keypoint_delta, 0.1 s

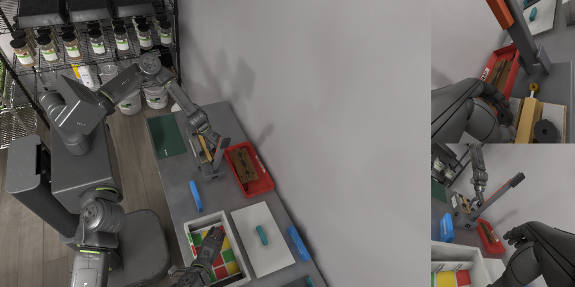R 42 937 266, 17 89 42, 34 -45 83, 81, tips 13 -11 103, 18 89 104, 3 89 105, -11 90 102, -24 88 86. L 60 1045 731, -2 100 1, -94 -2 35, 29, tips 11 -19 104, 20 -61 105, 6 -61 105, -8 -33 55, -18 -33 49. Base. Camera 1978, 5 80 59, 100 -7 0

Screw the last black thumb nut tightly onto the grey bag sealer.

R499500501t500500500i500500500m500500500r500500500l500500500 L501499503495500474510499521t502502500i500500500m500501500r500500500l500500501 B500500500
